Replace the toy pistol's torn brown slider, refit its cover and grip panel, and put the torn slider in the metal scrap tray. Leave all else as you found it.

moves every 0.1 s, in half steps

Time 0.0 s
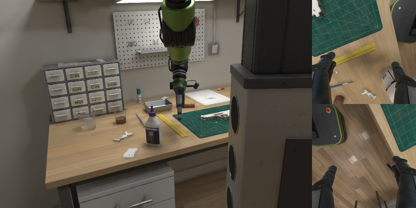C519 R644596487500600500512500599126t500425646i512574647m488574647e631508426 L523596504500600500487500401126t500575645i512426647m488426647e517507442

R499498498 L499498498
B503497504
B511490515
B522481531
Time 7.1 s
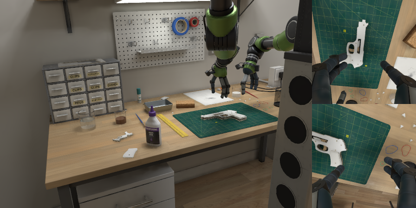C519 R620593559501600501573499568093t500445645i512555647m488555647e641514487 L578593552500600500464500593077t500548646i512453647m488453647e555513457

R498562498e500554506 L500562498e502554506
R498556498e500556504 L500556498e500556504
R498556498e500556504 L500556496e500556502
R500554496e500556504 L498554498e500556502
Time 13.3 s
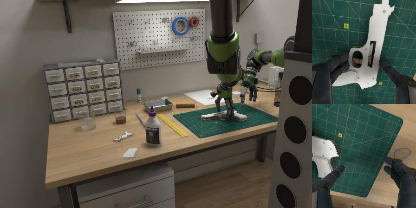C519 R620608560501600501573499568093t500445645i512555647m488555647e641532487 L583617543500600499465501594067t500543645i512458647m488459647e556533452

hold
L498498498
L498490498
L498482498
L498468498
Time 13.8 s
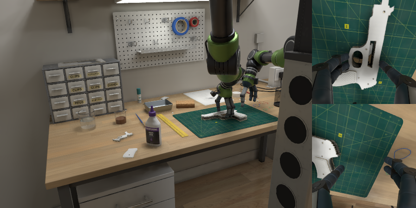C519 R620608560501600501573499568093t500445645i512555647m488555647e641532487 L583616543500600499465501594067t500543645i512458647m488459647e556533452

L500462498
L500468498
hold
L498490498
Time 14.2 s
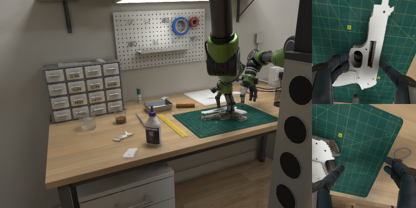C519 R620608559501600501573499568093t500445645i512555647m488555647e641532487 L583611543500600499465501594067t500543645i512458647m488459647e555534451

hold
hold
hold
R480498490 L480498492
R456498483 L458498485
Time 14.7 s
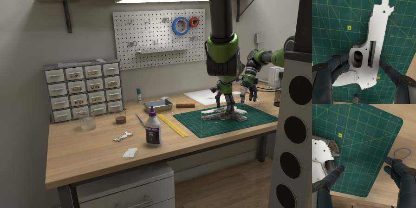C519 R619608559501600501573499568093t500445645i512555647m488555647e641532487 L583611543500600499465501594067t500543645i512458647m488459647e555534450

R423498470 L429500474
R399496461 L407500466498498500500
R383498455 L391500461
R383498455 L385500459500500502500
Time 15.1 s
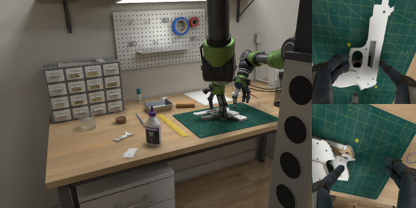C519 R606608555501600501573498568093t500445645i512555647m488555647e637533483 L570611539500600498465502594067t500543645i512458647m488459647e549538443

R403502462 L385500459500500502500
R427502470 L391500461
R456502481 L409498468500500502500
R478500489 L429498474
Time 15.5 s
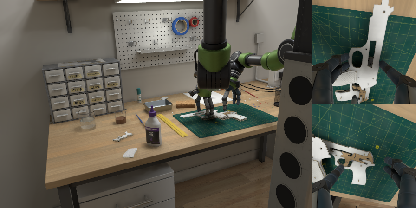C519 R593609549501600501573498568093t500445645i512555647m488555647e633534481 L553611533500600498465502594067t500543645i512458647m488459647e543540434

L456498483
hold
hold
hold
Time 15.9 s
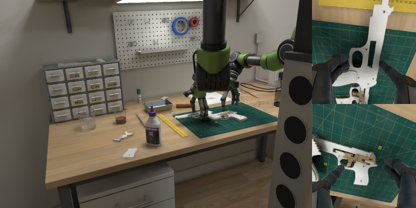C519 R592609549501600501573499568093t500445645i512555647m488555647e632534481 L548611531499600498465501594067t500543645i512458647m488459647e541541431

hold
R502518500498500502500
R502536500496500504500
R502546500
R502542498
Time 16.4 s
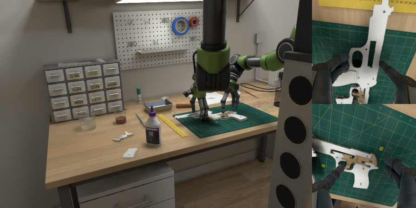C519 R592613549500600499573501568093t500445645i512555647m488555647e632533483 L548611531499600498465501594067t500543645i512458647m488459647e542541431

R500526498
hold
R500504498
hold
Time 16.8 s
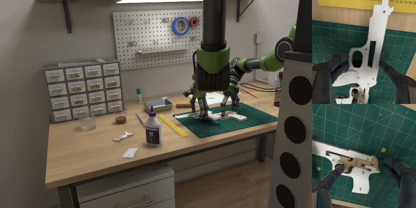C519 R592616549499600499573501568093t500445645i512555647m488555647e632532484 L548611531499600498465501594067t500543645i512458647m488459647e542541431

hold
Rt500504500i500496500m500496500
Rt500512500i500488500m500488500
Rt500504500i500497500m500497500
Rt500502500i500498500m500498500
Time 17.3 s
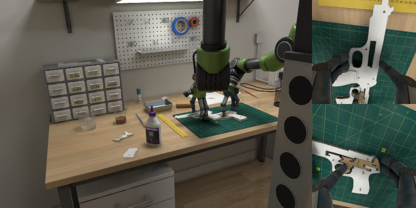C519 R592616549499600499573501568078t500452645i512547647m488547647e632532485 L548611531499600498465501594067t500543645i512458647m488459647e542541431

Rt500501500i500499500m500499500
Rt500506500i500495500m500495500
Rt500503500i500497500m500497500
Rt500502500i500498500m500498500
Rt500506500i500495500m500494500
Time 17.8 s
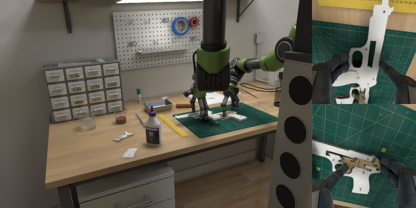C519 R592616549499600499573501568074t500454645i512545647m488546647e632532485 L548611531499600498465501594067t500543645i512458647m488459647e541541431

Rt500507500i500494500
Rm500494500
R500500498502500500500t500507500i500494500m500493500
R498502500504500498500t500508499i500494500m500492500
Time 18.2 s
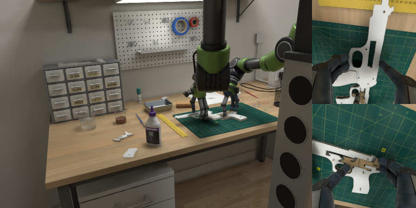C519 R592616549499600499573501568065t500459646i512540647m488542646e632532484 L548611531499600498465501594067t500543645i512458647m488459647e541541431

Ri500494500m500492500
Rt500509499i500495500m500492500
Rt500510498i500495499m500491499
R500502500i500494499m500490499
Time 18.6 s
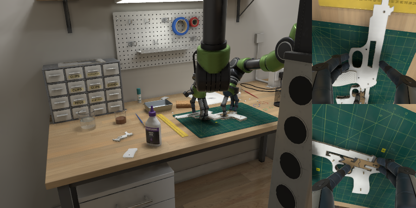C519 R592616549500600501573499568062t500460645i512538646m488541647e632532484 L548611531499600498465501594067t500543645i512458647m488459647e542541431

R500496500
R500488498
R500480498
R500476498
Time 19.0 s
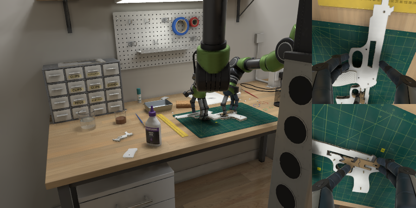C519 R592615550500600501573499568062t500460645i512537646m488541647e632533483 L548611531499600498465501594067t500543645i512458647m488459647e542541431

R500480498
hold
hold
hold
hold
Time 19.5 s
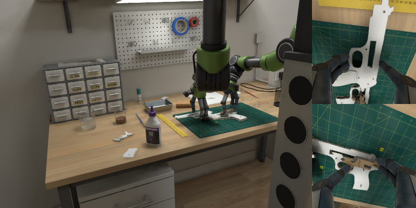C519 R592613550500600501573499568062t500460645i512537646m488541647e632533482 L548611531499600498465501594067t500543645i512458647m488459647e541541431

R514486502
R532476507
R562476516
R589482522
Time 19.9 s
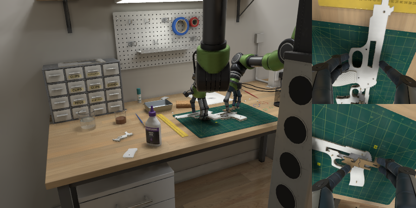C519 R597610551500600501573499568062t500460645i512537646m488541647e634533482 L548611531499600498465501594067t500543645i512458647m488459647e541541431

R611494527500498500500
R619502529
R607516527
R589528522
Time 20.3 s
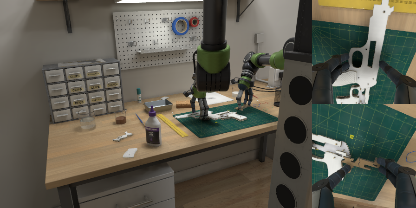C519 R614611556499600501573500569062t500460645i512537646m488541647e639533484 L548611531499600498465501594067t500543645i512458647m488459647e541541431

R560536513
R534536507
R514526502
Rt500510499
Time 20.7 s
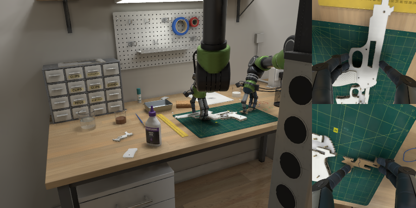C519 R620617557500600500573500569062t500460645i512537646m488541647e641531488 L548611531499600498465501594067t500543645i512458647m488459647e542541431

Rt500507500i500497500m500493500
R500500498t500501500i500501500m500497500
Rt500497501i500504500m500501500
Rt500496500i500505500
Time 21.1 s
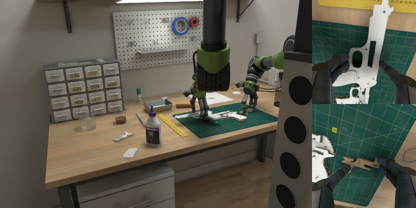C519 R621617558500600501573500569064t500459645i512539646m488541647e641531488 L548611531499600498465501594067t500543645i512458647m488459647e542541431

Ri500504500
Rt500497500
hold
hold
R500494498 L482490498500496500500
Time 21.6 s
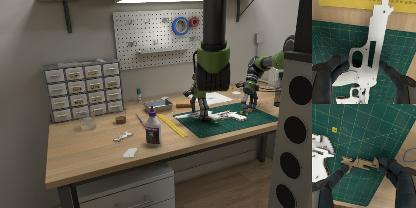C519 R620617557500600501573500569069t500456645i512542646m488542647e641531488 L548611531499600498465501594067t500543645i512458647m488459647e541541431

R500486498t500497500i500503500m500503500 L464482495500492500500
R496470496502498498500 L438470490500484500500
R490452494506492498500t500498500 L422460488500480500500
R472436487520474498500 L408454486500476500500
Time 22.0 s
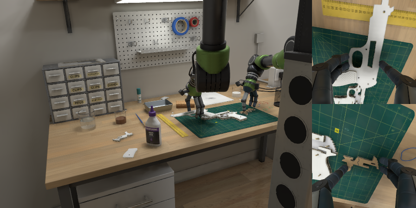C519 R620614557500600502572499569074t500454645i512544646m488544647e641532486 L540608530499600498459501591067t500543645i512458647m488459647e540541430

R454426481534456499500 L402450486500476500500
R443432477546442499500 L400448486500476502500
R439446476550436497500 L398448485500476502500
R439462476546428493500 L398448485500474502500
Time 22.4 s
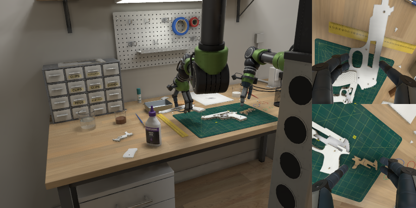C519 R613603555498598522552482584074t500454645i512545646m488545647e640538473 L525600528500600498447501585067t500543645i512458647m488459647e538542428

R441472479538422491500 L398450487500474500500
R440480481528418487500 L402452488500476500500
R442486481522416485500 L410454488500478502500
R444492483518414482500 L424460490500480502500
